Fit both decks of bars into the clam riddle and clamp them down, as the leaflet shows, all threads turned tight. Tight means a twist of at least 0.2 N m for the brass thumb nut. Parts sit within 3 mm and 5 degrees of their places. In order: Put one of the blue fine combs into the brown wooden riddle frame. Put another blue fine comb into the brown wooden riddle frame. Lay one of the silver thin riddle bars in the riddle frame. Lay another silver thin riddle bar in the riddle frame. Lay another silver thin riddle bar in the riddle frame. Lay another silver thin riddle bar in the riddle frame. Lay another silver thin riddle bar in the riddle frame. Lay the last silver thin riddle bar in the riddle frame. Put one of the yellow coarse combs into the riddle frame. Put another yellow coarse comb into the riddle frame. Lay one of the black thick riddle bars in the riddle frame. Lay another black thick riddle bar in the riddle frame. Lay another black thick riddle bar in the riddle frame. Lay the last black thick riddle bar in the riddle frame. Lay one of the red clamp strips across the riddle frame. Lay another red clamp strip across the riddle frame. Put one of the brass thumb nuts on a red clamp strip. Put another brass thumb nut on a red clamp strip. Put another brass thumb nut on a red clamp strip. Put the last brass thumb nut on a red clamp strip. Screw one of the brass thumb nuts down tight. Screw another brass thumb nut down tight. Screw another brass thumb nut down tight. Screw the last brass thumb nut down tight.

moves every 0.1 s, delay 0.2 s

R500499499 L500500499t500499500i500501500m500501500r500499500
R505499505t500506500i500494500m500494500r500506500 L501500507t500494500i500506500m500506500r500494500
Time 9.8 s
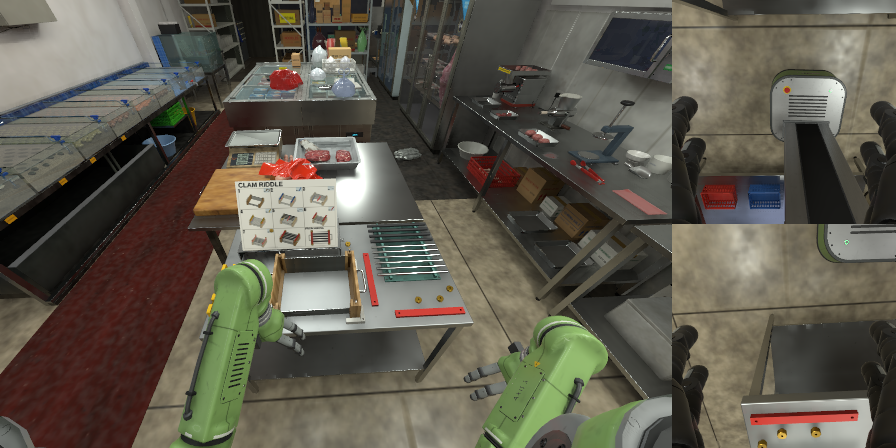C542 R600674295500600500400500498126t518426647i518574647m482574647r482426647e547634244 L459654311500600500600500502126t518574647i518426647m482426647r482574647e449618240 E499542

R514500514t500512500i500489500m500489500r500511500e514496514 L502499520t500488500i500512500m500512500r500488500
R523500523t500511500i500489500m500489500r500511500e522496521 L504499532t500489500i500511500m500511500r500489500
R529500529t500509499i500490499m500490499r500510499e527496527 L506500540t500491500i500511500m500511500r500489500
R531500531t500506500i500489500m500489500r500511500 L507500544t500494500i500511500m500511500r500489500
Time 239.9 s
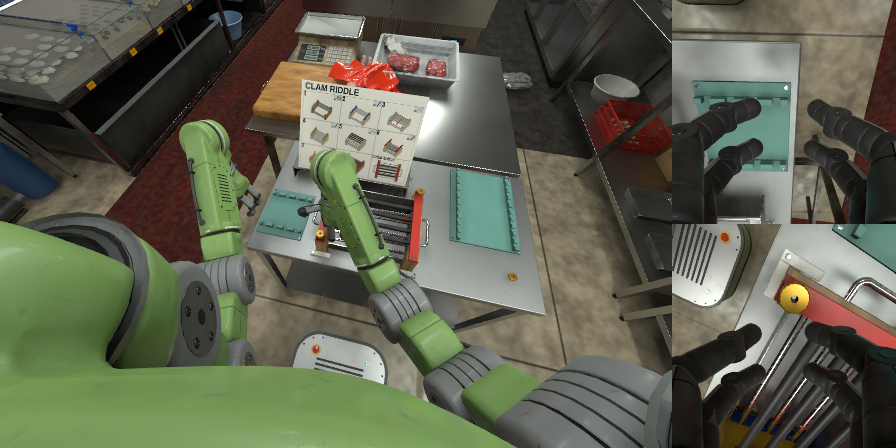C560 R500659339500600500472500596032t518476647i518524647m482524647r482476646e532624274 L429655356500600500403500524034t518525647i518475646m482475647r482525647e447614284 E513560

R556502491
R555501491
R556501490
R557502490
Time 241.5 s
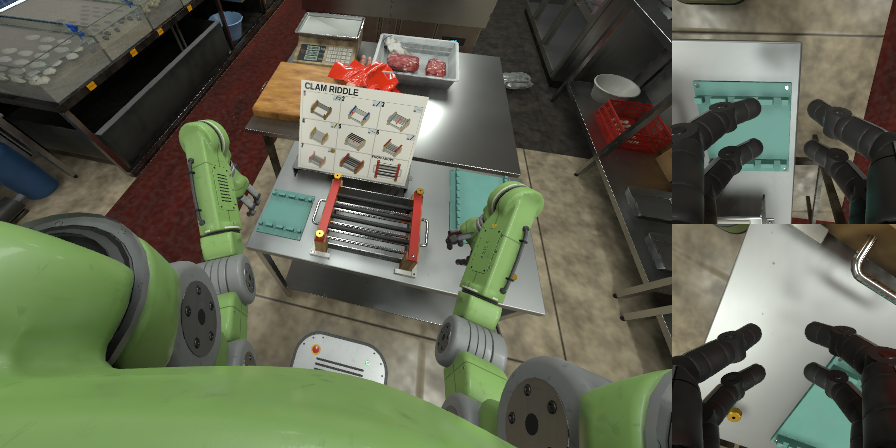C560 R594669324499600500472500596032t518476647i518524647m482524647r482476646e561629258 L428655357500600500403500524034t518525647i518475646m482475647r482525647e447614285 E513560

R554516491
R553516491
R553516491
R552516491
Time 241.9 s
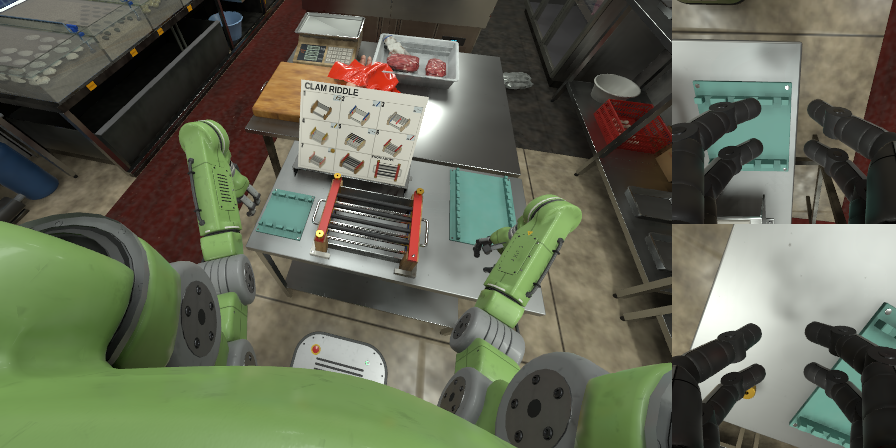C560 R617677321499600499472500596032t518476647i518524647m482524647r482476646e571629262 L428655356500600500403500524034t518525647i518475646m482475647r482525647e446614285 E513560

R551515491
R543512492
R531508494
R516504497
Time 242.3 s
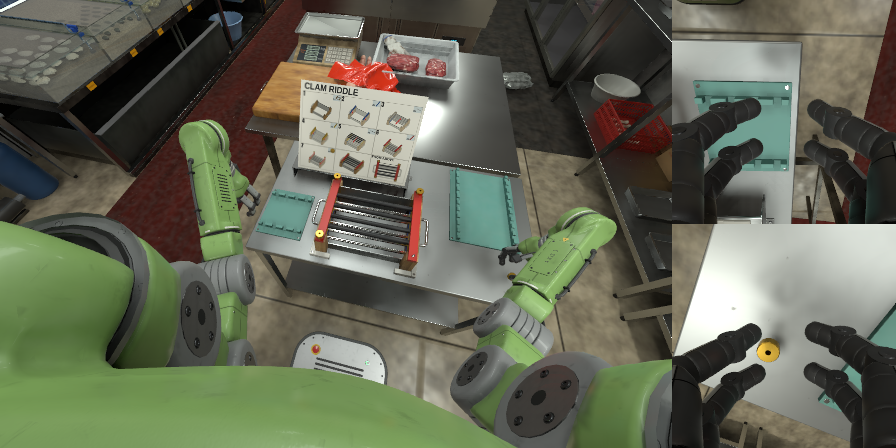C560 R639684317499600499472500596032t518476647i518524647m482524647r482476646e583626266 L428655356500600500403500524034t518525647i518475646m482475647r482525647e446614285 E513560

hold
hold
hold
hold
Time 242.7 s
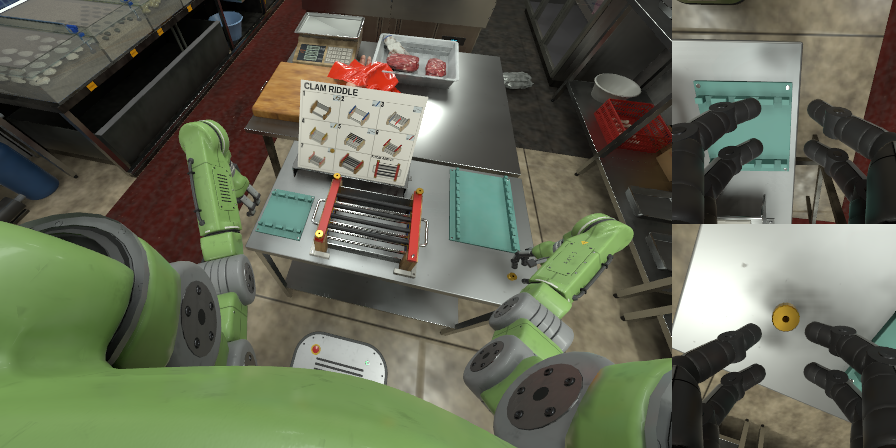C560 R648686316499600500472500596032t518476647i518524647m482524647r482476646e588624267 L428655356500600500403500524034t518525647i518475646m482475647r482525647e446614285 E513560

R499509500t500498500i500502500m500502500r500498500
R498518500
R498520499
R499516500
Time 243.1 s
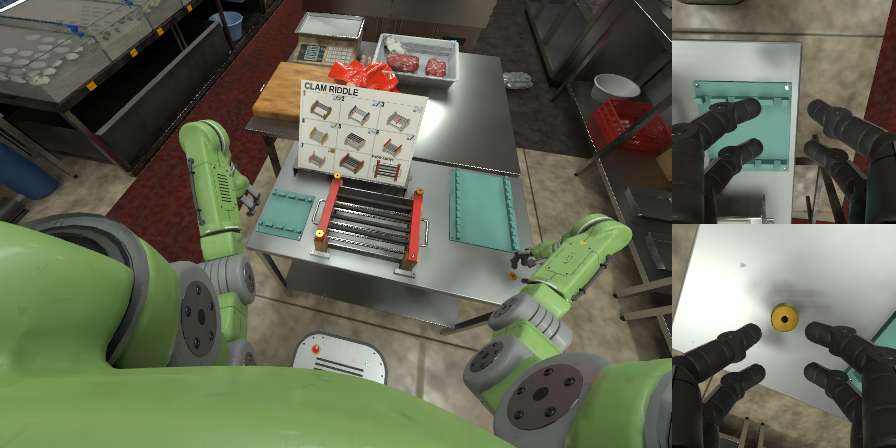C560 R648688316500600500472500596033t518475647i518524647m482524647r482476646e588625267 L428655356500600500403500524034t518525647i518475646m482475647r482525647e446614285 E513560

R499510499
hold
hold
Rt500503500i500497500m500497500r500502500
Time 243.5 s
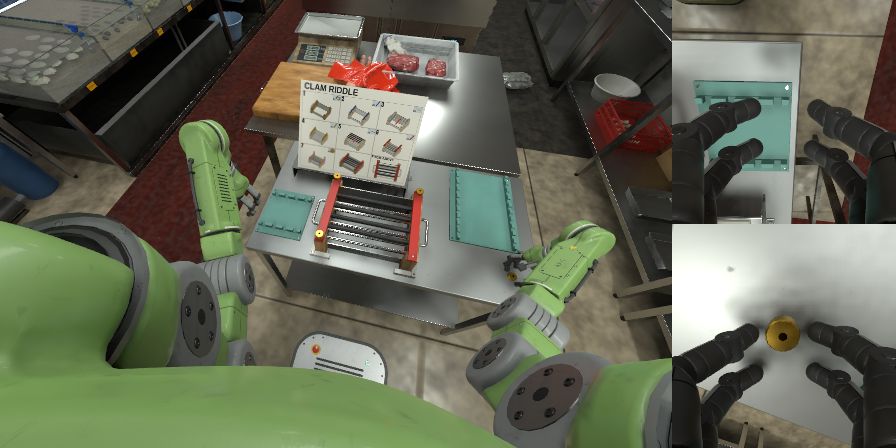C560 R647695316499600500472500596036t518474647i518526647m482526647r482474646e588626267 L428655356500600500403500524034t518525647i518475646m482475647r482525647e446614285 E513560

Rt500509500i500491500m500492500r500508500
Rt500503499i500496499m500496499r500503499
Rt500511496i500483494m500484495r500516495
Rt500520492i500471487m500471488r500528488
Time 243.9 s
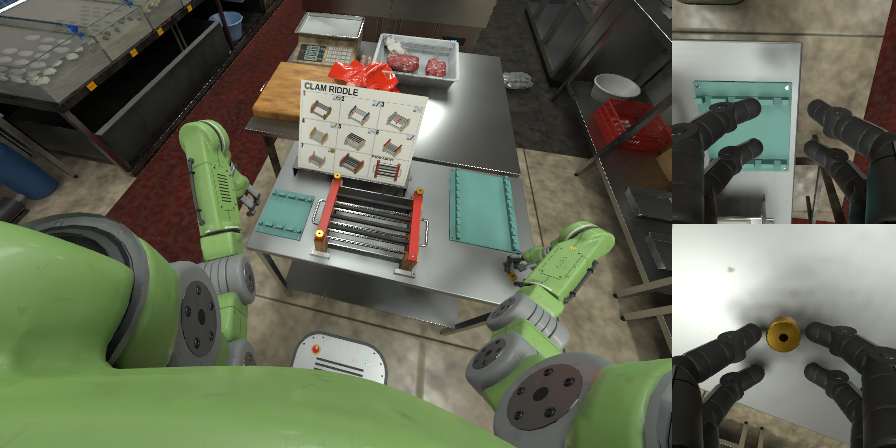C560 R647695316500600500472500596029t518478647i518523647m482523647r482477646e588626267 L428655356500600500403500524034t518525647i518475646m482475647r482525647e446614285 E513560

Rt500527488i500465481m500465482r500535482
Rm500477487r500523487
Rt500526488i500465482m500479488r500521489
Rt500525488i500466482
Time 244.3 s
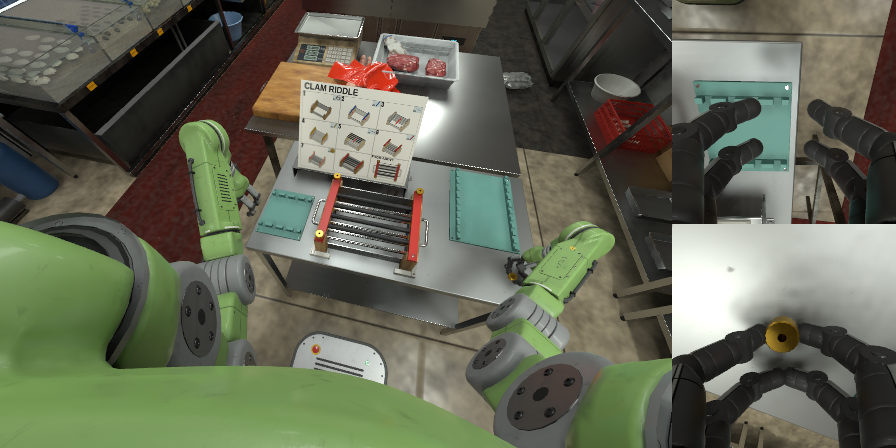C560 R647695316500600500472500596018t518483645i518516645m482505641r482494640e588626267 L428655356500600500403500524034t518525647i518475646m482475647r482525647e446614285 E513560

Rt500524488i500466482m500480488r500520489
Rt500522490i500467483m500481490r500518490
R499497499t500520491i500469485m500483491r500516491
R497487499i500470485m500484491r500515492
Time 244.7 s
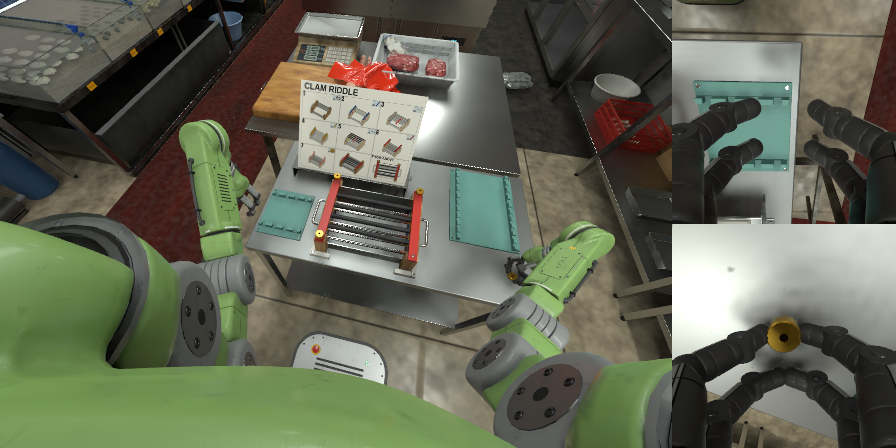C560 R647695316500600500472500596017t518484645i518517645m482505641r482495641e588626267 L428655356500600500403500524034t518525647i518475646m482475647r482525647e446614285 E513560

R491477500501499500500t500519491i500471486m500485491
R474476502t500519492i500472487m500485492r500514493
R458480503m500486492
R450482504499500500500m500486493r500513493
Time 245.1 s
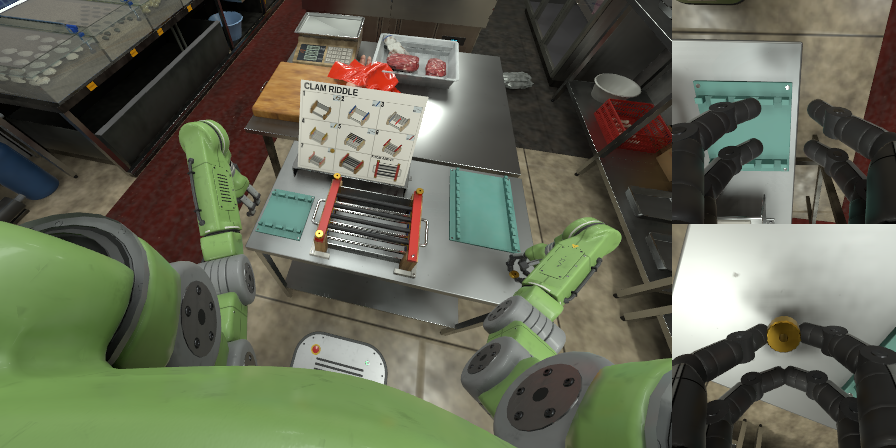C560 R644689316500600501471499596018t518483646i518517645m482505642r482495641e586626266 L428655356500600500403500524034t518525647i518475646m482475647r482525647e446614285 E513560

R449482505
R449483505t500518492i500474488m500487493r500512494
R449483505m500488493
R449483505t500517493i500475489m500488494
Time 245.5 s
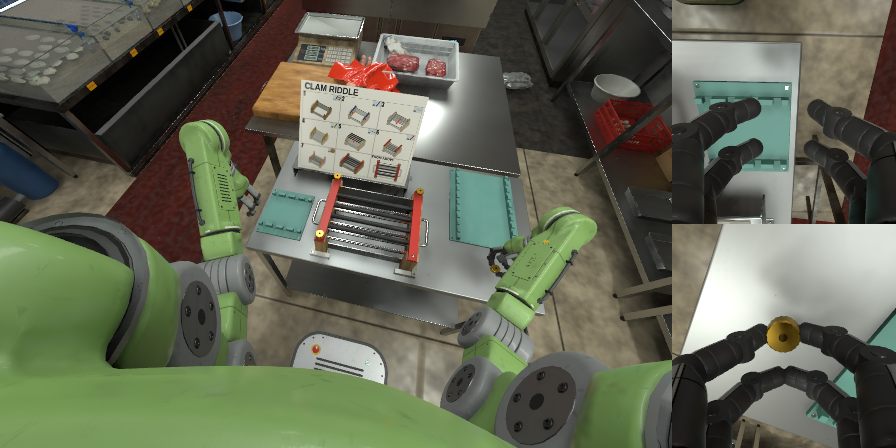C560 R621680319501600501471500596018t518483646i518517645m482505642r482495641e571631260 L428655356500600500403500524034t518525647i518475646m482475647r482525647e447614285 E513560

R449483505r500511495
R449483505
R449482505
R449483505
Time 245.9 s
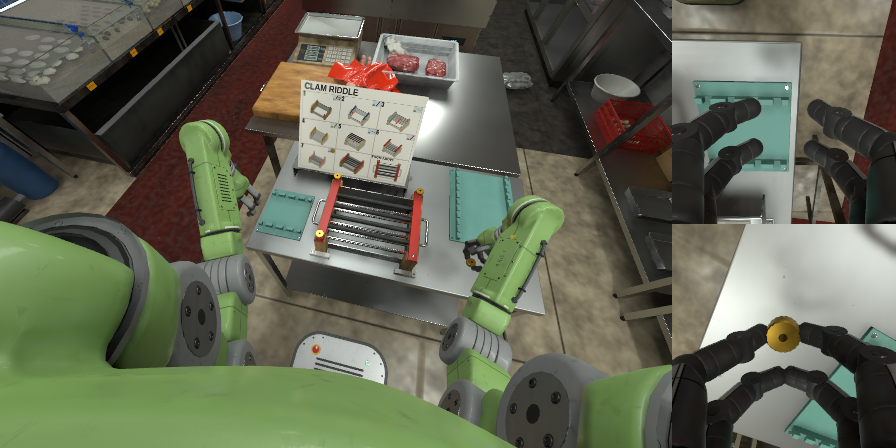C560 R602674321501600501471500596018t518483646i518517645m482505642r482494642e564632257 L428655356500600500403500524034t518525647i518475646m482475647r482525647e446614285 E513560

R450483505i500476490m500489495r500511495
R450483504
R452485504
R460489503t500516493i500477490m500490494r500510495
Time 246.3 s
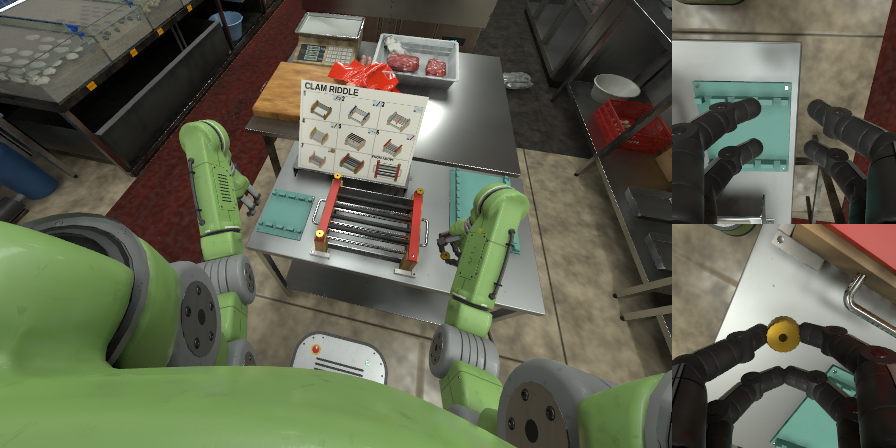C560 R578665323501600500471500596018t518483646i518517646m482506642r482494642e556629254 L428655356500600500403500524034t518525647i518475646m482475647r482525647e447614285 E513560

R470494502t500515494m500490495r500509496
R484497501i500478491m500491495
hold
hold
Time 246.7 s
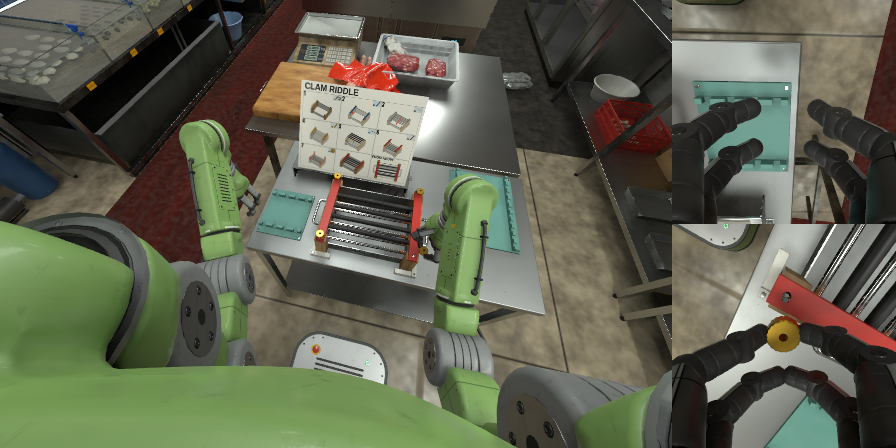C560 R565662325501600500471500596018t518483646i518517646m482506642r482494642e553628254 L428655357500600500403500524034t518525647i518475646m482475647r482525647e447614285 E513560

hold
hold
hold
R494500497
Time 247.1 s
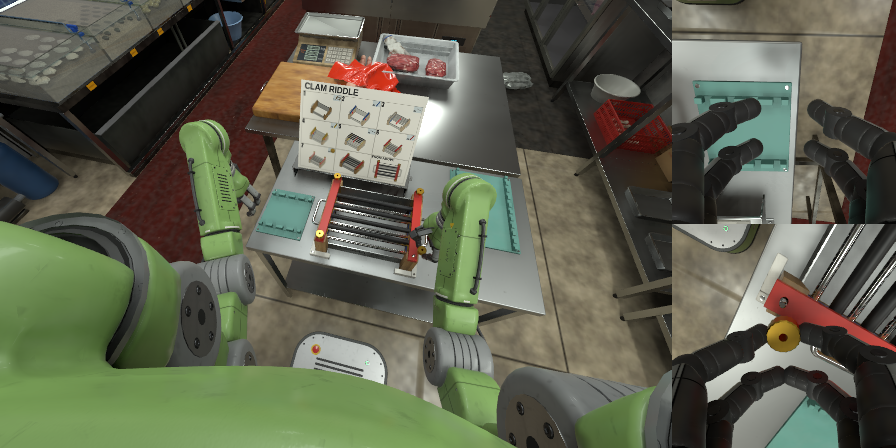C560 R565662325500600500471500596018t518483646i518517646m482506642r482494642e553627254 L428655357500600500403500524034t518525647i518475646m482475647r482525647e447614285 E513560

R490501496m500492496r500508496
R490503496
R492504496e498501496
R496504498e499500497
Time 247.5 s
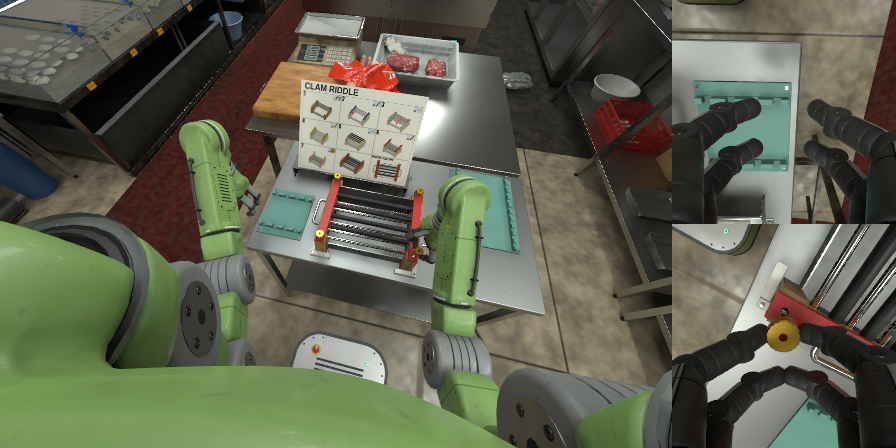C560 R562663324500600500471500596018t518483646i518517646m482506642r482494642e552628253 L428655356500600500403500524034t518525647i518475646m482475647r482525647e447614285 E513560

R499505499e500501499
R500506499e500502499
R500506499e500502499
Re500501499
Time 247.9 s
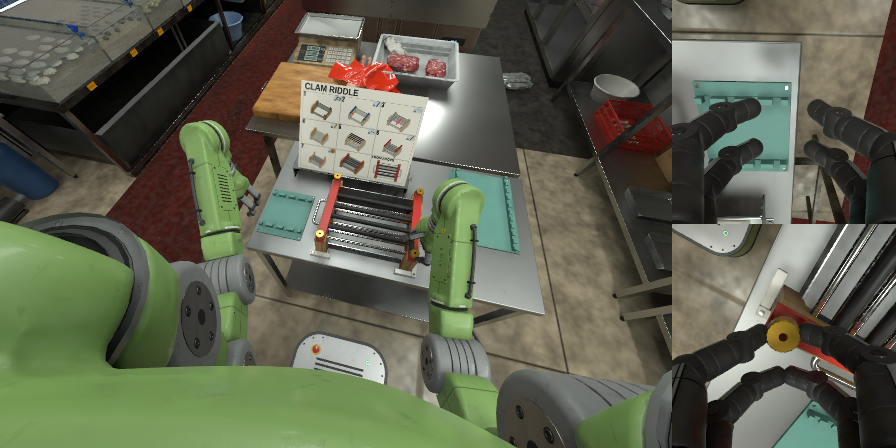C560 R561665324500600500471500596018t518483646i518517646m482506642r482494642e552629252 L428655357500600500403500524034t518525647i518475646m482475647r482525647e447614285 E513560

hold
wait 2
Rt500508497i500489496m500496498r500504498
Rt500501500i500499500m500499500r500501500
Rt500499500i500501500m500501500r500499500
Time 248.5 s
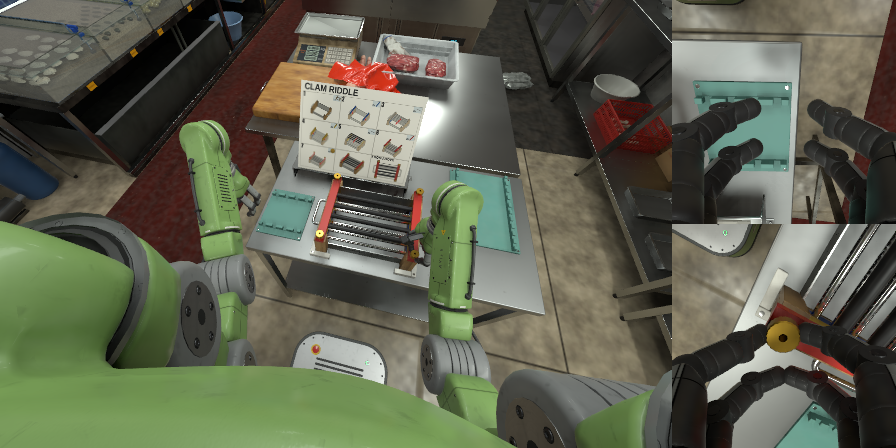C560 R560666324500600500471500596020t518482646i518518646m482507643r482494642e552629251 L428655357500600500403500524034t518525647i518475646m482475647r482525647e447614285 E513560

Rt500499500i500501500m500501500r500498500
Rt500498500i500502500m500502500r500498500
R500500499t500498500i500502500m500503500r500497500
Rt500496500i500504500m500503500r500497500
Rt500498500i500502500m500507501r500493501
Rm500509503r500491503
Ri500501500m500509503r500491503
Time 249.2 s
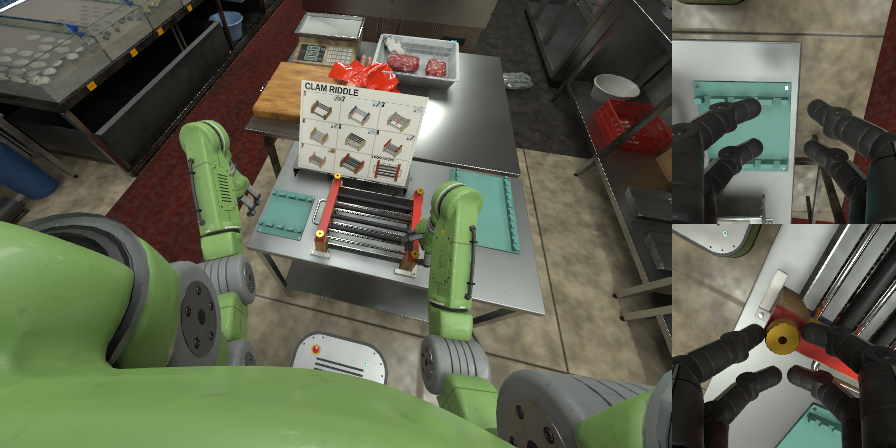C560 R560667324500600500471500596029t518477647i518522646m482511643r482489643e552629251 L428655357500600500403500524034t518525647i518475646m482475647r482525647e447614285 E513560

R500500500500493500500m500507502r500493502e500496499 L505499499500495500500e500501501
R499500501500480500500t501500500m500505501r500495501e500497500 L512500499500488500500e503503499
R498499503500467500500r500497501e500500501 L522500498500478500500e507502496
R497499505500456501500r500498501e500501503 L532500497500468500500e509501494
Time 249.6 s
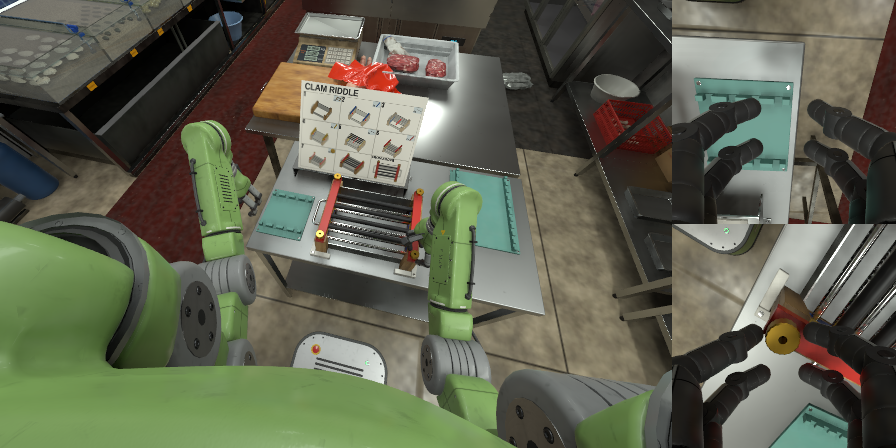C560 R560667324500600500463500593030t518477647i518523646m482520646r482480646e552629251 L430656357500600500402500518034t518525647i518475646m482475647r482525647e447615285 E513560

R495499505500449501500e500500504 L540500497501461500500e511500494
R494499503500448500500e500501503 L545501496500458499500e512503495
R493499502500447500500e499502502 L548501494500456499500e512503494
R492499501500447500500e499502502 L548501491500455499500e511501492
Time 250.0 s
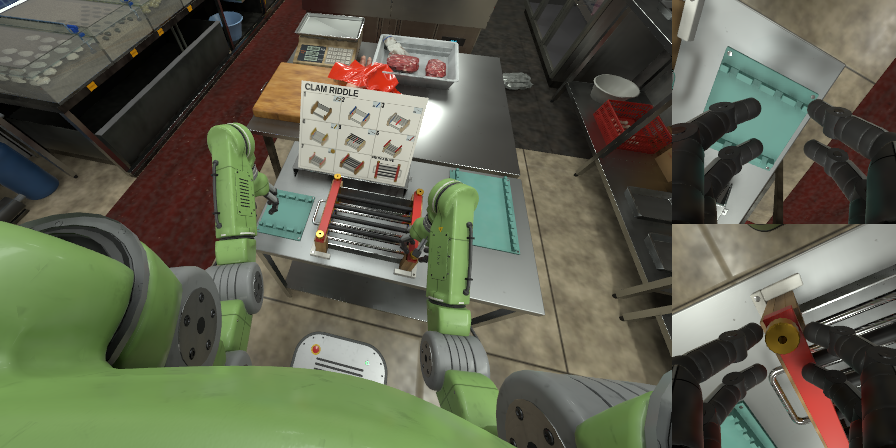C560 R558667326499600500413500550030t519477647i518523646m482522646r482477646e552629253 L444656356499600500405500469034t518525647i518475646m482475647r482525647e451616282 E513560

R492499499500447500500e499502502 L548500488500456499500e511501491
R492499497500447500500e499502502 L547501485500457499500e510501491
R493499495500448500500 L544502481500458499500e508502489
R493499494500448500500e499497496 L540504476500461499500e506506486
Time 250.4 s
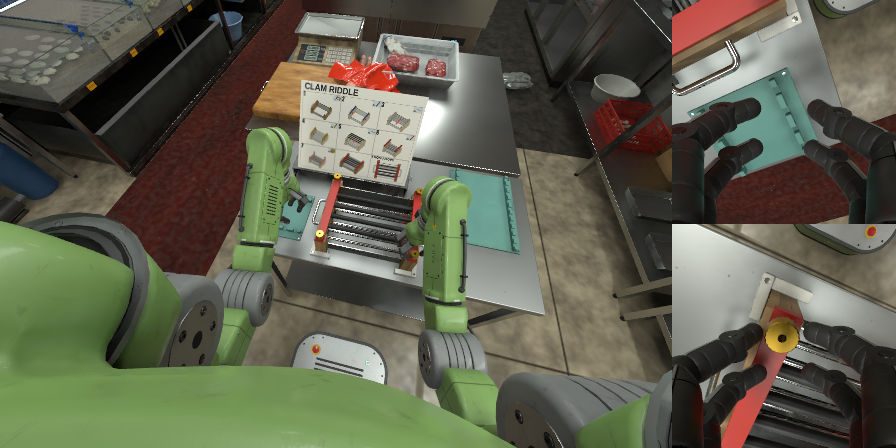C560 R555666326500600499404500472030t519477647i518523646m482522646r482477647e551629254 L465656352499600500444500417034t518525647i518475646m482475647r482525647e456616279 E513560

R494500493500447500500 L530506474500469499500e503509484
R495500492500447500500 L516507475500480499500
R497499492500447500500 L506505481500489499500
R498500491500448500500
